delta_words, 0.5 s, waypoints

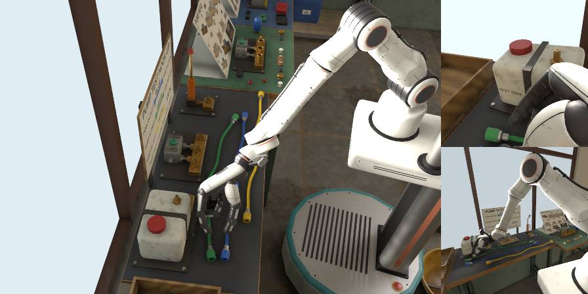R 34 1043 679, 4 74 -67, -100 0 -5, 18, tips 22 39 176, 22 94 178, 9 62 106, -14 57 93, -30 55 85. Camera 1115, 3 72 70, 100 -4 0

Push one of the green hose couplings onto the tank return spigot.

R left 17 down 19 near 29 cw 2 close 12t501510498i501491498m500500496r500500497l500501496
